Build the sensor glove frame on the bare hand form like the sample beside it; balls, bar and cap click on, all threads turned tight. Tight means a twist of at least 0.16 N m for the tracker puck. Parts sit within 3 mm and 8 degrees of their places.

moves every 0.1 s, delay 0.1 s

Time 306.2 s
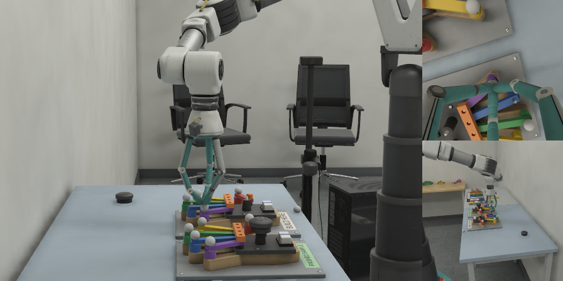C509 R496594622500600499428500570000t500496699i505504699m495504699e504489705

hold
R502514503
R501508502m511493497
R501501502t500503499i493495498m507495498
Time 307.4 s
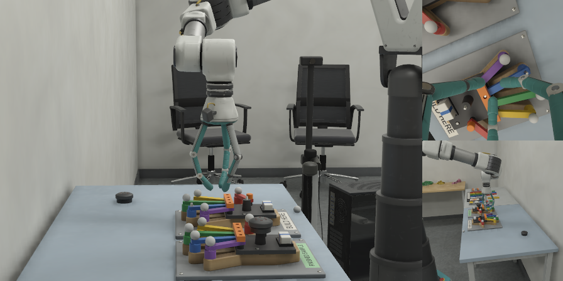C509 R506587632499600500436500577028t500479699i518510699m483510699e500486714

R555498546500515499500m499500500
R555499546501515499500
R555499546501515499500
R556500546501515500500
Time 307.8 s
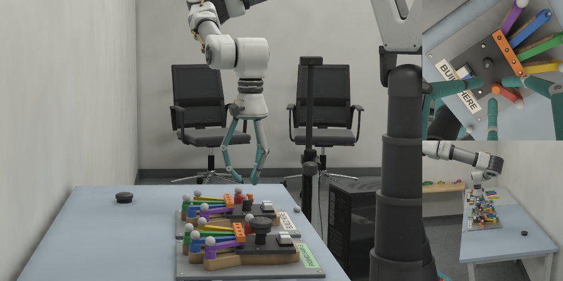C509 R527587649500600500452500588031t500478699i519511699m481511699e498485729

R555501546501515500500
R555506545500514499500
R553512544500514499500
R546523538500512499500e507515513
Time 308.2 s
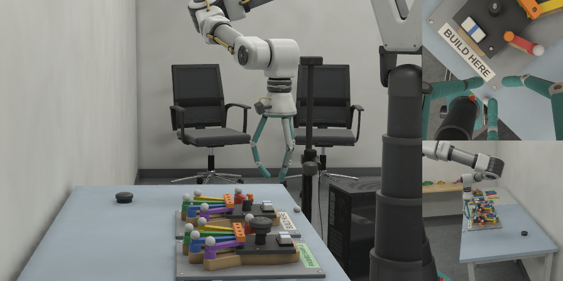C509 R544588665500600499467501594031t500478699i519511699m481511699e499489736

R537532531501510500500e508519508
R523534519501506500500e508517503
R513529509
R505518503
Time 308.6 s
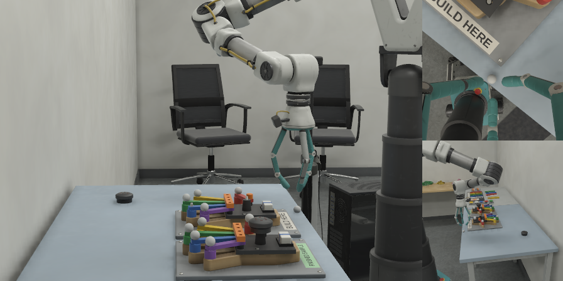C509 R554599673500600500476500597031t500478699i519511699m481511699e502495737

hold
hold
R501500500
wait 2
R502506500
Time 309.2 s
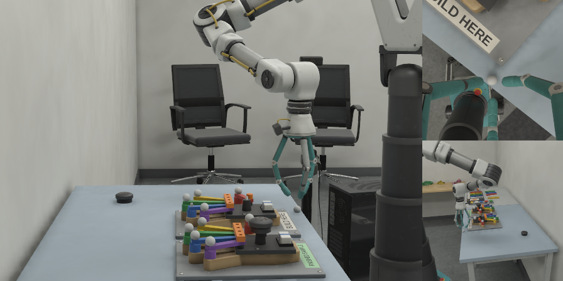C509 R554601673500600500476500597031t500478699i519511699m481511699e502496737

R502512500
R503518500
R502520500
R502519500
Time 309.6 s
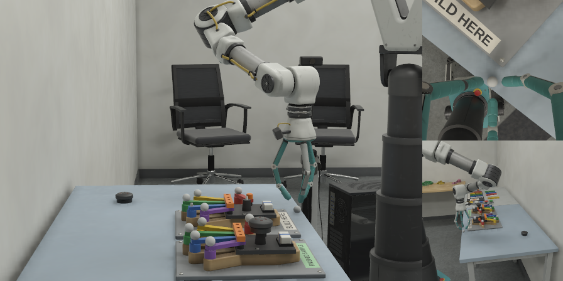C509 R554606673500600500476500597031t500478699i519511699m481511699e504499736

R501517500
R501511501
hold
R501501500
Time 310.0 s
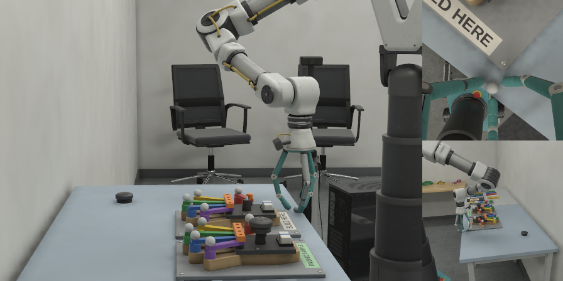C509 R554611673500600500476500597031t500478699i519511699m481511699e505501736

Rt500502500i498499500m502499500
Rt500505500i496498500m504498500
Ri496498500m504498500
Rt500505500i496497500m504498500
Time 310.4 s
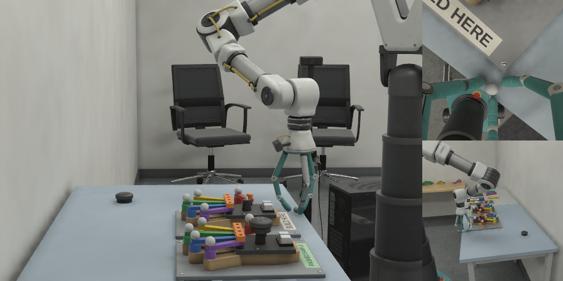C509 R554612673500600500476500597027t500480699i517510699m483510699e505501736

Rt500501500i500499500m500499500
Rt500504499i495497499m505497499
Rt500502500i498499500m501499500
Rt500503499i496498499m503498499
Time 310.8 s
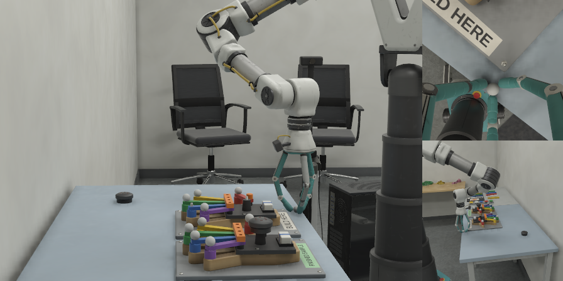C509 R554612673500600500476500597017t500485699i513507699m487507699e505501736

Rt500503499i496498498m504498498
Rt500504499i495497498m505497498
hold
hold
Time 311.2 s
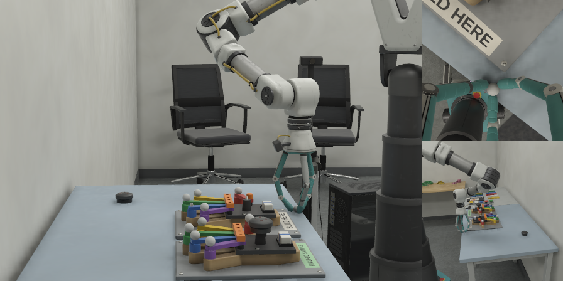C509 R554611673500600500476500597015t500486699i513507699m488507699e505501736

R501491500
R501482499
R498468497
R494459495
